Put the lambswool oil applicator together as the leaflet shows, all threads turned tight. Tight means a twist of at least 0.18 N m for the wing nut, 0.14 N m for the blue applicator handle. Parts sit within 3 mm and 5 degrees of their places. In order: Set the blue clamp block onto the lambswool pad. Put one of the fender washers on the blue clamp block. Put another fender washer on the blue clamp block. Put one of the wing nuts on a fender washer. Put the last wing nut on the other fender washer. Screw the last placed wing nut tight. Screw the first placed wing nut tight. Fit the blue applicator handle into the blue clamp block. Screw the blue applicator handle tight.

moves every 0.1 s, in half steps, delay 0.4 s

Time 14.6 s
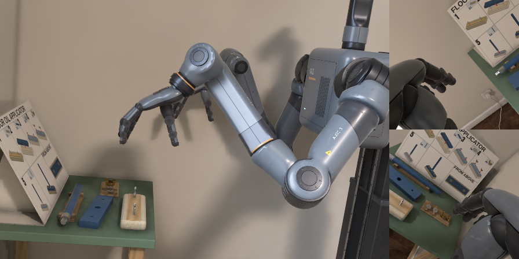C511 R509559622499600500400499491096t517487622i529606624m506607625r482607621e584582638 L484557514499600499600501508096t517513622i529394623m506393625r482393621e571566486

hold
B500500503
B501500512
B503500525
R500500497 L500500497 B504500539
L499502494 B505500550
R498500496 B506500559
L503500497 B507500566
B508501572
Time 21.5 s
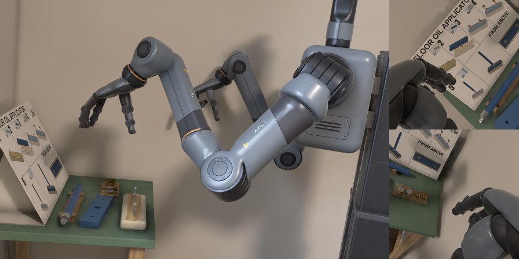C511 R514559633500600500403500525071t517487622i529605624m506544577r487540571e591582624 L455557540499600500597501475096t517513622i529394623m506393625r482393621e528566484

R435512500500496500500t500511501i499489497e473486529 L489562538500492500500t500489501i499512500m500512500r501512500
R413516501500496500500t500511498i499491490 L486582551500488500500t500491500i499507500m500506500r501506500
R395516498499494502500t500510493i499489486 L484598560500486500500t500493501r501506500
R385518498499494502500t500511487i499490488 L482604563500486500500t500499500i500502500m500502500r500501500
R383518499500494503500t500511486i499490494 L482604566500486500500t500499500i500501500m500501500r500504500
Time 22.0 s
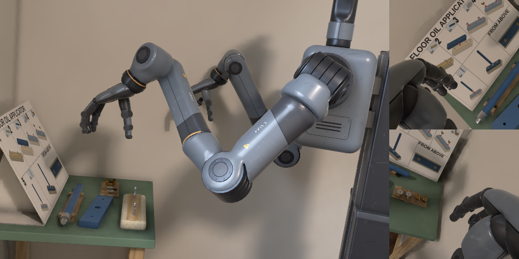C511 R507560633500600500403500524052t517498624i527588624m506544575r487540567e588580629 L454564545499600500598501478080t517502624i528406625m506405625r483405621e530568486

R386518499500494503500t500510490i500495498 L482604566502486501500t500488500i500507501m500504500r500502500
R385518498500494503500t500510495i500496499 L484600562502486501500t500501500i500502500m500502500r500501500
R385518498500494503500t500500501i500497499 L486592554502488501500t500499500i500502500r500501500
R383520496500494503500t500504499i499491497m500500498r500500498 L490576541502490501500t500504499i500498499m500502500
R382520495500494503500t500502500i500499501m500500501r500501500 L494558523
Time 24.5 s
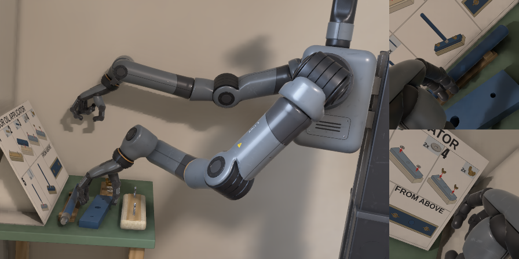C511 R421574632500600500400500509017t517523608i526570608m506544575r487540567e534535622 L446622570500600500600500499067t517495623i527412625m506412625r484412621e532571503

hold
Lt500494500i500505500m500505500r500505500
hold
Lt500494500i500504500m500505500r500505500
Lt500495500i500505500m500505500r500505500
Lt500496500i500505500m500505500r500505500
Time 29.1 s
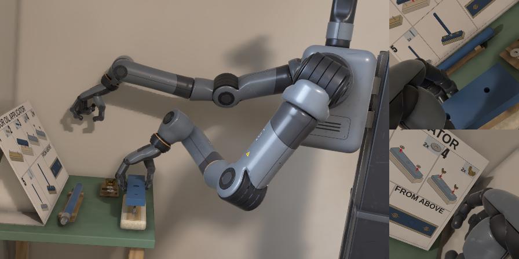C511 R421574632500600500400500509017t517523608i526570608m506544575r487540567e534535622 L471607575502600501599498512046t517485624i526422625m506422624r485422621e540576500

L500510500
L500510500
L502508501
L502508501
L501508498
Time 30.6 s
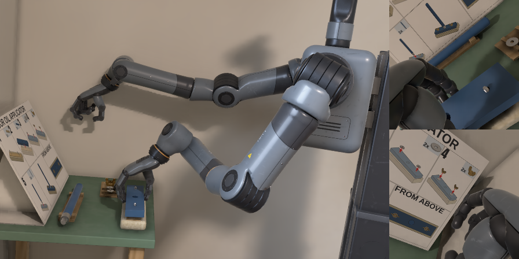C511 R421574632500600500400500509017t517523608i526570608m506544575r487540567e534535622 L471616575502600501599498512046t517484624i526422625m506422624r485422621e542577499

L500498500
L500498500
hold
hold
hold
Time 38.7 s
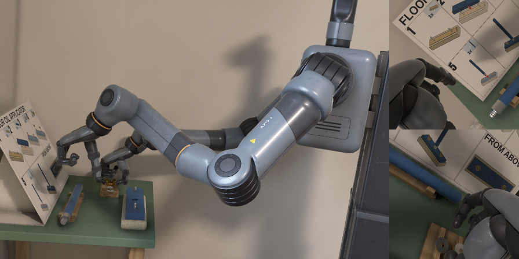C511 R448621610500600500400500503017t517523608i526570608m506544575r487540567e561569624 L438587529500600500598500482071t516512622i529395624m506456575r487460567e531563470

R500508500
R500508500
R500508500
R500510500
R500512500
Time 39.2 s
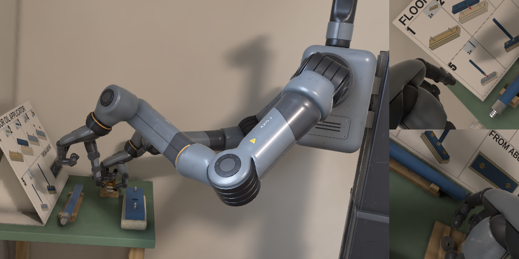C511 R448624609500600500400500504017t517523608i526570608m506544575r487540567e561568626 L438587529500600500598500482071t516512622i529395624m506456575r487460567e531563470

R500510500
R501510498
R500500500
hold
hold
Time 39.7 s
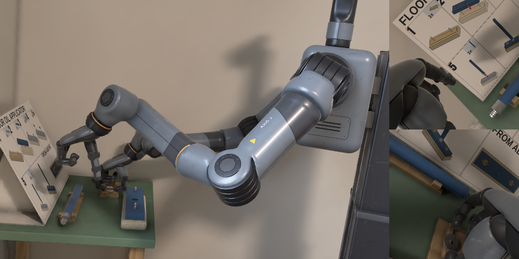C511 R448626609500600500400500504017t517523607i526570608m506544575r487540567e560568625 L438587529500600500598500482071t516512622i529395624m506456575r487460567e531563470

hold
hold
hold
R500500500
hold
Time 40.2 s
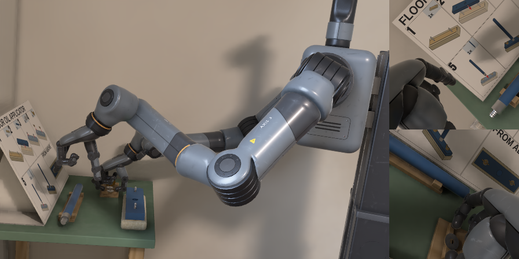C511 R448626609500600500400500503017t517523608i526570608m506544575r487540567e560568625 L437587529500600500598500482071t516512622i529395624m506456575r487460567e531563470

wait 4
Rt499499500
hold
hold
Rt500505500i499496500
hold
Ri500496500
Ri499496500
Ri499496500
Rt500502500i499496500
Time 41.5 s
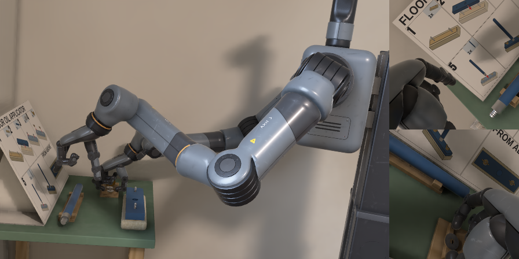C511 R448626609500600500400500504013t517526608i526567609m506544575r487540567e560568625 L438587529500600500598500482071t516512622i529395624m506456575r487460567e531563470

R500502500t500503500i499496500
Rt500503500i499496500
Rt500499500i500500501
Rt501501499i500498499m500500499r500500499
Rt501504498i500495497m500500497r500500497
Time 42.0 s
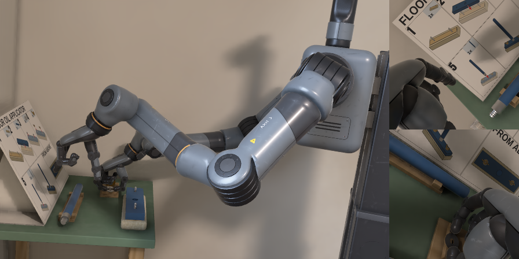C511 R448626609500600500400500504007t517529607i525561609m506544575r487540567e560568625 L438587529500600500598500482071t516512622i529395624m506456575r487460567e531563470

Rt501507497i499493496
Rm500500497r500500497
Rt501508497i499492496m500500497r500500497
Rm500500497r500500497
Rm500500497r500500497
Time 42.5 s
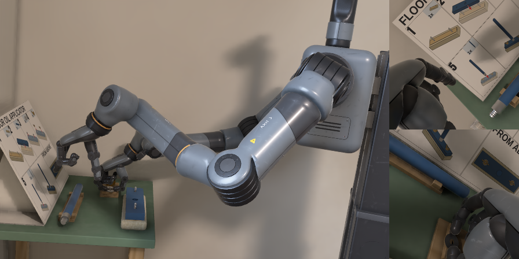C511 R448626609500600500400500503007t517529607i525561609m506544573r487540565e560568625 L438587529500600500598500482071t516512622i529395624m506456575r487460567e531563470

hold
Rm500500497r500501497
hold
Rm500500497r500501498
R502496501501498498500 Lt500490502i499508501
R502476501m500501498r500501499 Lt501484502i499514501
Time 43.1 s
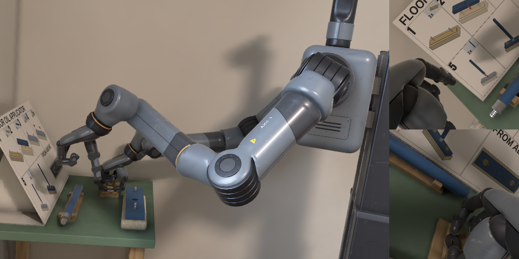C511 R448626609500600500400500504007t516529607i525561609m506544568r487540560e560568625 L438587529500600500598500482071t516512622i529395624m506456575r487460567e531563470

R500450500500494500500 Lt500483501i498514500
R502424494499486502500 Lt500488500i499512500
R507410482500480500500 Lt500489500i499513500
R517408457500472500500 Lt500490500i499513500
R529424431500468500500 Li499512500
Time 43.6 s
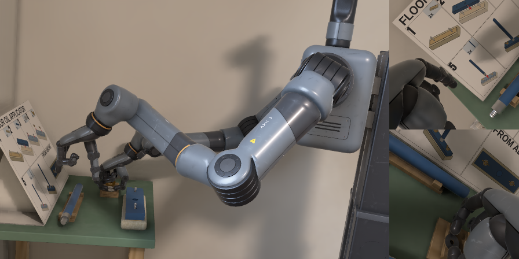C511 R448623609500600500400500502007t516529608i525560609m506545564r487542557e561568627 L437587529500600500598500482053t517501624i528406625m506456575r487460567e531563470

R541452410500470497500 Lt500496500i500505500
R546476398500472497500 Lt500499500i500503500
R548490392500474500500 Lt500499500
R548498392500476500500 Lt500497500
R548504392498476499500 Lt500499500
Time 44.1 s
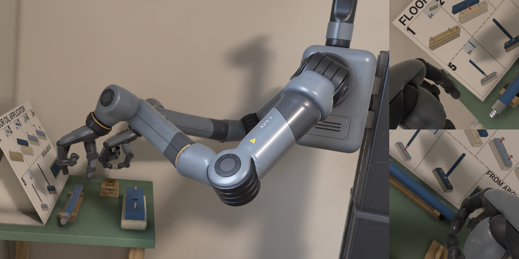C511 R453602599499600500402499480007t516529608i525560609m506545564r486542557e562567631 L438587529500600500598500482028t517485624i526425625m506456575r487460567e531563470

R546508395498476499500 Lt500492499i499508499m500500499r500500499
R542522405498476499500e501506480 Lt500497500i500501500r500499500
R534534424500476500500e494496498 Lt500492499i499507499r500500499
R520542457500482500500e490490512 Lt500501500i500496500r500500501
R507540485500488500500t503508497m500500499 Lm500500501
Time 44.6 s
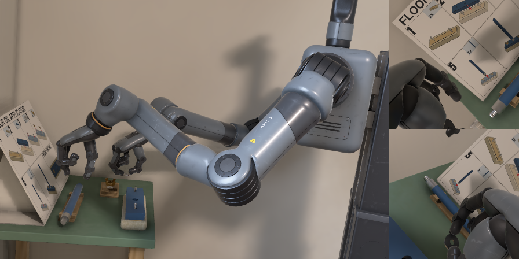C511 R466601570500600500409500458007t516529608i525560609m506545564r486542557e564571624 L438587529500600500598500482025t517483624i526427625m506456575r487460567e531563470

R501524498
hold
hold
hold
R503500500
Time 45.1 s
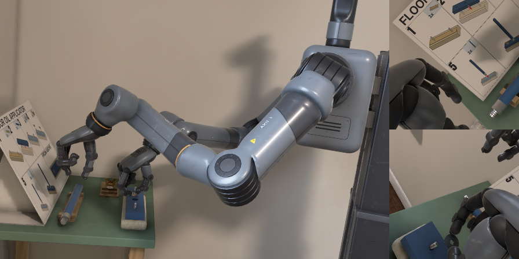C511 R472610557500600501418501443007t516529608i525560609m506545564r486542557e563570625 L437587529500600500598500482020t517479623i526428624m506456575r487460567e531563470

R505502497
R509502495
R509502495
R509502495
R508502494
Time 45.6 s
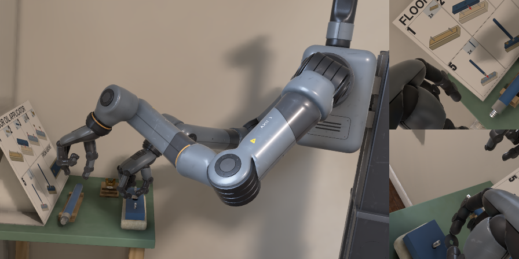C511 R473611556500600501418501443007t517529608i525560609m506545563r486542557e563570625 L438587529500600500598500482022t517480623i526427624m506456575r487460567e531563470

R507502495
R505504497
R501506498
R497508497
R494508501
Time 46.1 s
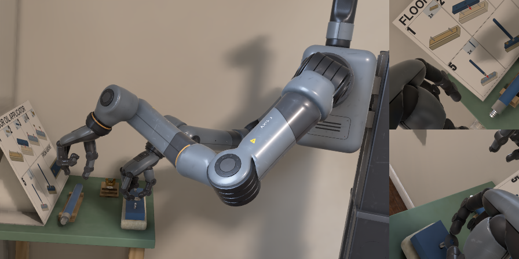C511 R475611555500600501418500443007t517529608i525560609m506545563r486542557e565571624 L438587529500600500598500482022t517480623i526427624m506456575r487460567e531563470

R494508501
R497508500
R498510499
R500512500
R500512500
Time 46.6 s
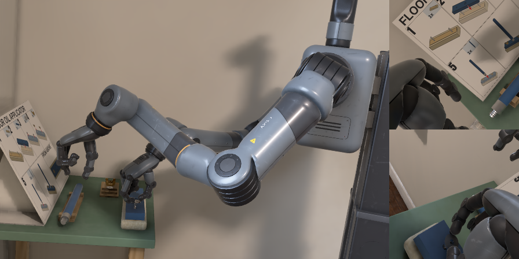C511 R475613555500600501418501443007t517529608i525560609m506545563r486542557e564571624 L438587529500600500598500482022t517480623i526427624m506456575r487460567e531563470

R500510500
R500510500
R500510500
R500510500
R500508500
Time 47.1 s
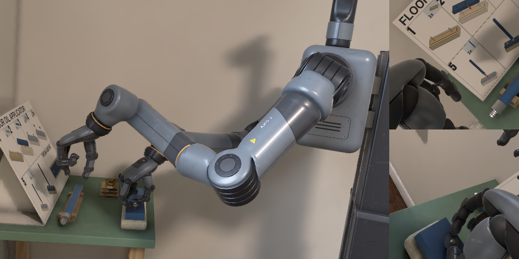C511 R474616554500600501418501443007t517529608i525560609m506545563r486542557e565572623 L438587529500600500598500482022t517480623i526427624m506456575r487460567e531563470

hold
hold
R500500500
hold
hold
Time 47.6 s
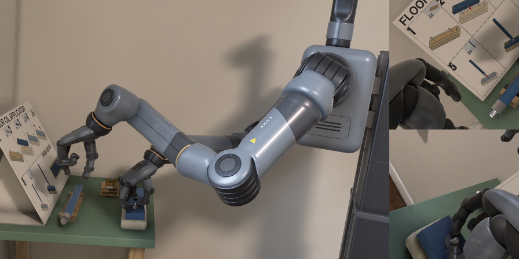C511 R474618554500600501418500443007t517529607i525561609m506545563r486542557e565572623 L438586529500600500598500482022t517480623i526427624m506456575r487460567e531563470

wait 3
Rt502505498i500496498
Rt500501500i500499500
Rt500499500i500501500
Rt500498500i500502500
Rt500497500i500503500
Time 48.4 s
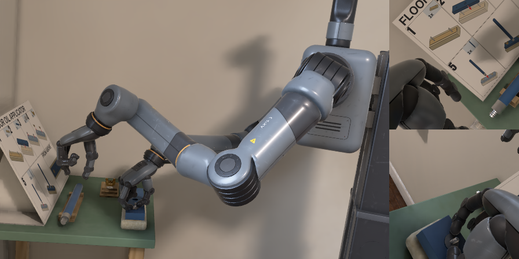C511 R474618554500600501418501443007t517529608i525560609m506545563r486542557e565572623 L438587529500600500598500482022t517480623i526427624m506456575r487460567e531563470

Rt500496500i500504500
Rt500494500i501509500m500499504r500499503
Ri501509500m500498507r500498506
Rt501499500i501508500m500499508r500498506
Rm500500506r500499505
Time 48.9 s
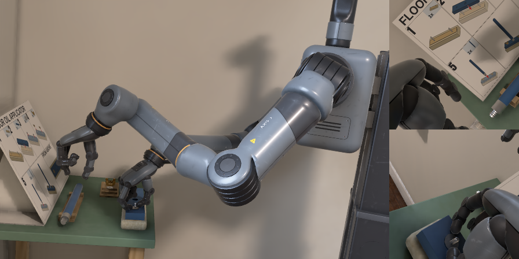C511 R474618554500600501418501443012t517526607i525563609m506545563r486542557e565572623 L438587529500600500598500482022t517480623i526427624m506456575r487460567e531563470

R502490501m500501505r500500504
R502468501500502500500
R493448515500508500500i500498500
R479438545500520500500i500497500r500500501
R467446577498526499500i500497500
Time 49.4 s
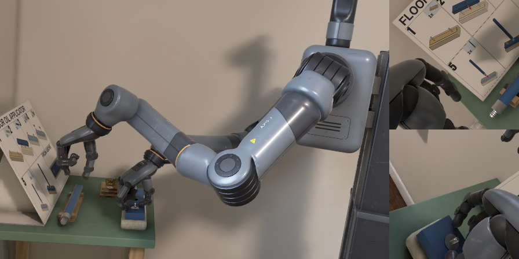C511 R474617554500600501418500443019t517523607i526573609m506544573r487540565e565572623 L438587529500600500598500482022t517480623i526427624m506456575r487460567e531563470

R458466600498526499500
R453486612500524500500
R450498620500526500500
R451500615500524500500
R451500612500524500500
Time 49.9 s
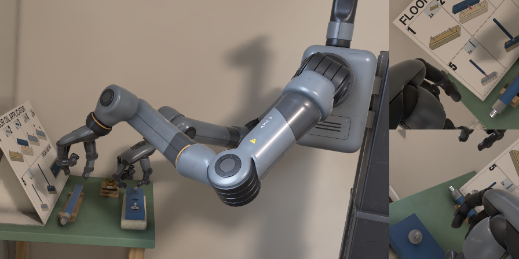C511 R468604569500600500409500458018t518523607i526570609m506544575r487540567e564570628 L438587528500600500598500482022t517480623i526427624m506456575r487460567e531563470

R451504615502526501500
R451514615502526501500
R456530603500528500500
R466558581500530500500
R478572552502526501500
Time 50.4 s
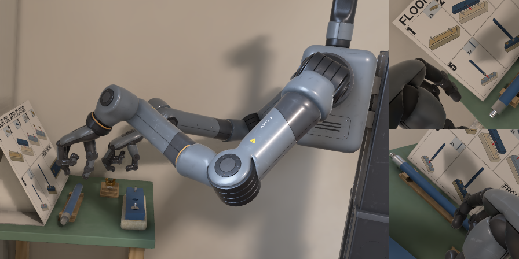C511 R454604600501600499402500480018t518523607i526570609m506544575r487540567e562566635 L438587529500600500598500482022t517480623i526427624m506456575r487460567e531563470

R492570522502514501500
R500550503
R501524498502502501500
hold
R501500498
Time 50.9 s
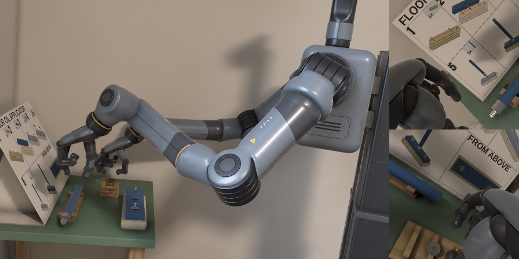C511 R446618619501600499400501502018t518523607i526570609m506544575r487540567e559564632 L437587529500600500598500482022t517480623i526427624m506456575r487460567e531563470

hold
R501502498
R500504497
R499508494
R498508496
R498508496
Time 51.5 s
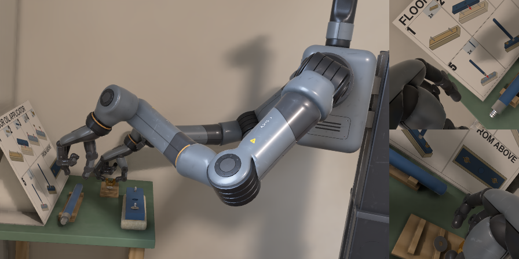C511 R446621619500600500400500503018t518523607i526570609m506544575r487540567e559565631 L438587529500600500598500482022t517480623i526427624m506456575r487460567e531563470

R500508497
R500508497
R501510498
R501510498
R501512498
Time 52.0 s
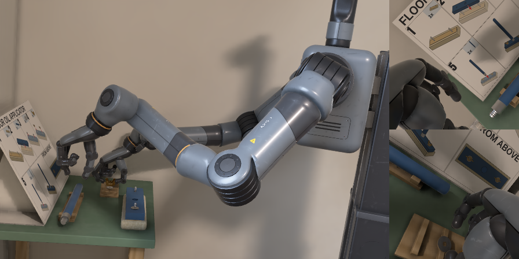C511 R446623618500600500400500503018t518523607i526570609m506544575r487540567e559565630 L438587529500600500598500482022t517480623i526427624m506456575r487460567e531563470

R500512500
R500510500
R500510500
R500500500i500499500
Rt500503499i500496499m500500498r500500498
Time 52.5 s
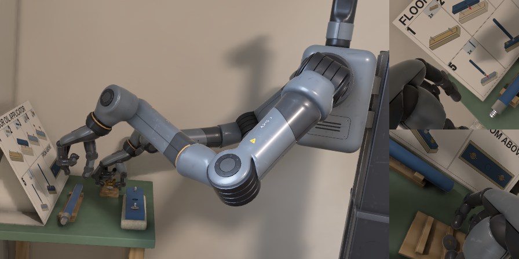C511 R446626617500600500400500503018t518523607i526570609m506544575r487540567e558565629 L438587529500600500598500482022t517480623i526427624m506456575r487460567e531563470

Rt500506498i499494498m500500497r500500497
Rt500507498i499494498m500500497
Rm500500497r500500497
Rt500503500m500500497r500500497
Rt500493502i501507502m500500504r500500503
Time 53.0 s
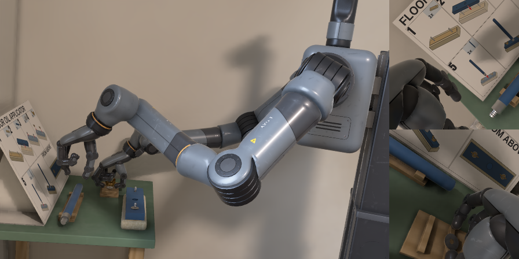C511 R446627618500600500400500503015t518524607i526567608m506544573r487540566e558565629 L437587529500600500598500482022t517480623i526427624m506456575r487460567e531563470

Rt500499502i500498503
Rt500502501i500498502
Rt500503501
Rt500503500i500495500
Rt500503500
